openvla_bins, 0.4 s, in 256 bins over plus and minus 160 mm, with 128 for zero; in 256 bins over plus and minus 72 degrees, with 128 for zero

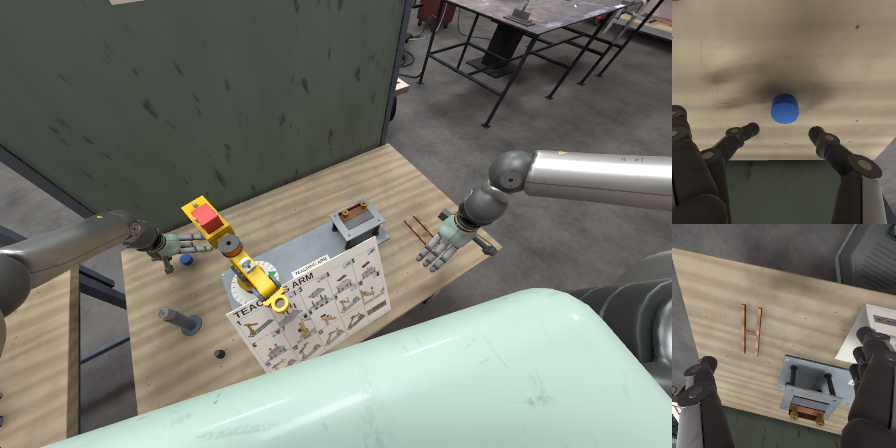R 313 55 712, 3 41 91, -70 66 -28, 126, tips 0 -86 138, 23 85 140, 0 85 140, -23 84 140. L -558 107 874, -12 33 94, -91 33 -23, 57, tips 0 38 145, 23 -102 129, 0 -37 147, -23 -103 129. Base. Camera 836, 0 -56 -83

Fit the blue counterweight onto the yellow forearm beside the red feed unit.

128 128 128 128 128 128 255 128 128 128 128 128 128 128 128 128 128 128 128 127 134 140 128 128 127 105 128 125 128 128 128 128 128 131 128 128 128 128 128 128 128
